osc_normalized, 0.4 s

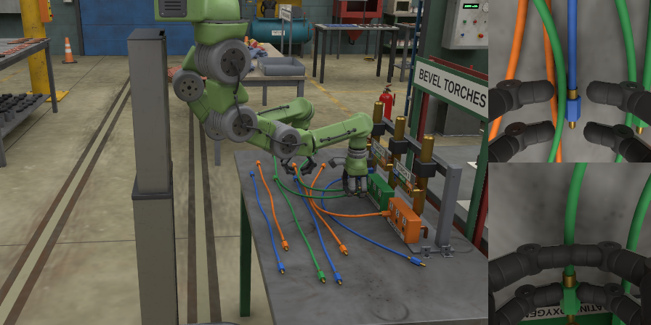R 542 21 43, 4 8 -100, 4 100 8, 0, tips 19 -4 127, 18 5 129, -18 12 132, -18 -13 133. L 400 235 40, 1 5 -100, -100 9 0, 22, tips 19 19 130, 18 -19 130, -18 -19 131, -18 20 130. Base. Camera -17 -1446 738, 12 93 -36, 99 -12 1

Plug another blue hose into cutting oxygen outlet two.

[0.025, 0.004, -0.013, -0.001, -0.008, 0.012, 1.00, 0.000, 0.000, 0.000, 0.000, 0.000, 0.000, 0.000, 0.000, 0.000, 0.000, 0.000, 0.000, -0.007, 0.001, -0.012, -0.002, 0.001, 0.031, 0.64, 0.000, 0.000, 0.000, 0.000, 0.000, 0.000, 0.000, 0.000, 0.000, 0.000, 0.000, 0.000, 0.000, 0.000, 0.000]
